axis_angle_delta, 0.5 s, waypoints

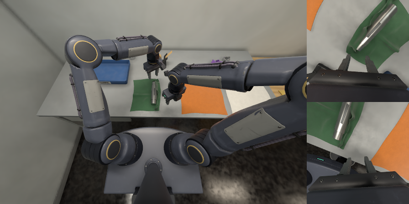R 313 -104 958, 0 -1 -100, 49 -87 1, 40. L 516 1 942, 0 0 -100, -55 84 0, 46. Base. Head 0 63. Camera 36 -1 1488, 45 0 -89, 0 -100 0

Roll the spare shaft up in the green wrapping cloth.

right position: -1.0 6.4 -1.9; rotation: 0.02 0.01 -1.00 29.5
left position: 0.6 -0.2 -1.5; rotation: 0.00 -0.01 -1.00 31.7
base: 0.0 0.0 0.0
